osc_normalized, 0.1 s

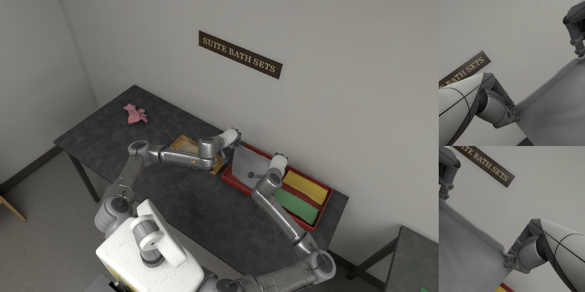R 722 -107 374, 49 7 -87, 86 12 50, 0, tips 17 39 136, 18 56 136, 7 48 68, -11 47 60. L 723 104 376, 50 -8 -86, -85 12 -50, 0, tips 17 -39 135, 18 -56 136, 7 -48 68, -11 -46 60. Base. Camera -101 -287 1433, 55 33 -77, 57 -82 6

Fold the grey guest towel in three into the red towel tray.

[0.000, 0.000, 0.000, 0.000, 0.000, 0.000, 1.00, 0.000, 0.000, -0.006, 0.000, 0.000, 0.000, 0.000, 0.000, 0.000, 0.000, 0.000, 0.000, 0.000, 0.000, 0.000, 0.000, 0.000, 0.000, 1.00, 0.000, 0.000, 0.000, 0.000, 0.000, 0.000, 0.000, 0.000, 0.000, 0.000, 0.000, 0.000, 0.000, 0.000, 0.000]
